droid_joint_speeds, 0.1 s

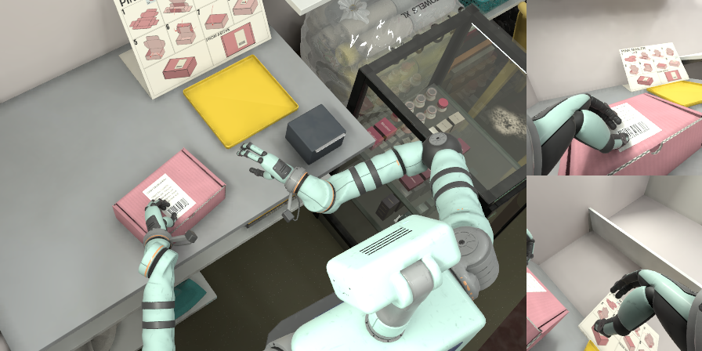R joints 66 48 -87 111 -21 -67 132, 535 -32 1020, 73 37 -57, 51 26 82, 49, tips 12 9 104, 18 70 105, 3 70 105. L joints 17 30 -14 106 42 -54 65, 540 178 937, 33 -58 -75, -94 -23 -23, 17, tips 14 -25 104, 18 -54 105, 4 -55 105. Torso joints 302. Base. Camera -108 393 2340, 39 -29 -87, -49 -87 7

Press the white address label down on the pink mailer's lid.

[0.00, 0.01, 0.00, 0.01, 0.00, -0.01, 0.00, 0.39, 0.000, 0.000, 0.000, 0.000, 0.000, 0.000, 0.000, 0.000, 0.000, 0.07, 0.05, 0.07, 0.18, 0.11, -0.28, 0.17, 0.78, 0.000, 0.000, 0.000, 0.000, 0.000, 0.000, 0.000, 0.000, 0.000, 0.000, 0.000, 0.000, 0.00]
